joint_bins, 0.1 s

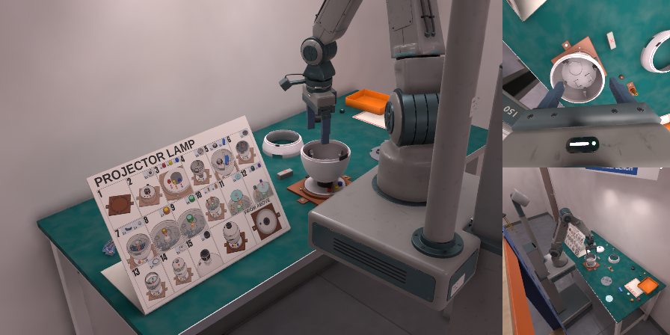R joints 45 21 31 134 -23 29 -56, 393 -107 170, 1 0 -100, 86 -50 1, 88. Torso joints 590. Base. Camera -414 937 790, 63 -61 -48, -72 -69 -5

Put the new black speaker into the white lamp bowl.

118 138 123 111 129 136 147 111 128 128 128 128
